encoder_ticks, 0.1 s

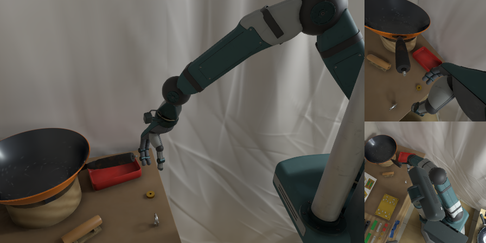R joints -71 29 103 28 43, 210 531 939, -44 -1 -90, 76 53 -37, 62, tips 15 8 124, 24 85 125, 6 85 125. Torso joints 611. Base. Camera -425 505 1468, 85 -8 -52, -9 -100 1
1243,2381,3219,2370,2536,62,15,8,124,24,85,125,6,85,125,611,0,0,2048

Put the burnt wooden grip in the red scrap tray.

1239,2376,3152,2519,2706,62,15,7,124,24,85,125,6,85,125,611,0,0,2048
